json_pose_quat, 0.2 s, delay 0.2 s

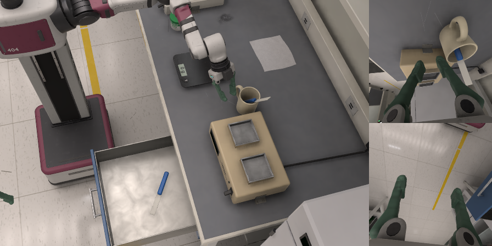R 562 -213 217, 0 0 -100, 0 100 0, 100. L 380 655 287, 45 20 -87, -35 94 4, 27. Camera 1093 244 1530, -45 16 -88, 26 96 4
{"right": {"position": [0.562, -0.213, 0.217], "rotation": [0.001, 0.000, -1.000, 0.000], "gripper": 0.100}, "left": {"position": [0.380, 0.655, 0.287], "rotation": [0.246, -0.166, 0.953, 0.062], "gripper": 0.027}}

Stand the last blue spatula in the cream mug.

{"right": {"position": [0.562, -0.212, 0.218], "rotation": [0.000, 0.000, -1.000, 0.000]}, "left": {"position": [0.392, 0.557, 0.258], "rotation": [0.175, -0.123, 0.976, 0.045], "gripper": 0.035}}
